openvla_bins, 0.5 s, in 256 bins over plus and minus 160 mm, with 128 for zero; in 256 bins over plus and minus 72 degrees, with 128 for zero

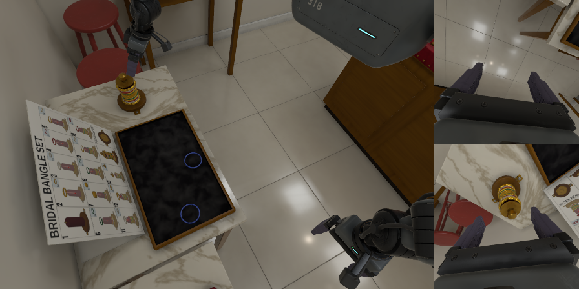R -287 -287 864, -40 47 79, -11 83 -55, 94. L 272 241 570, -10 48 87, -59 -73 34, 94. Base. Camera 829, 5 -49 -87

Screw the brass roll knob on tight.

138 126 127 128 123 126 254 128 128 128 128 128 128 255 128 128 128
